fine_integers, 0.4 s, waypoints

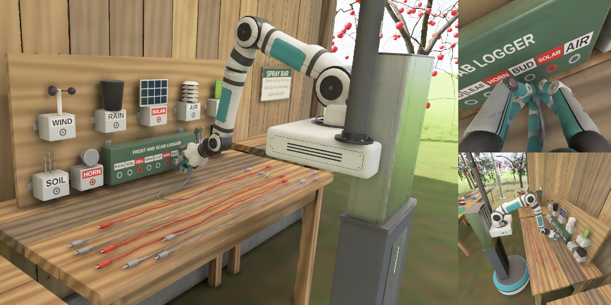R 721 -54 56, 85 -9 -52, -52 -23 -82, 7, tips 0 -10 141, 10 -3 145, 8 9 142, -9 9 142, -10 -3 146. Base. Camera -370 1099 514, 58 -78 -25, -79 -60 6
72110,-5381,5590,-18008,14956,-10993,749,0,-980,14054,1041,-261,14537,834,947,14212,-891,921,14179,-1046,-298,14553,0,0,0

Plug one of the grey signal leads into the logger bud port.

73079,-5402,5603,-17950,14939,-11061,1307,0,680,12855,-2660,835,11032,-1081,-1539,11613,1120,-1468,11672,2646,820,11049,-8,-2,1
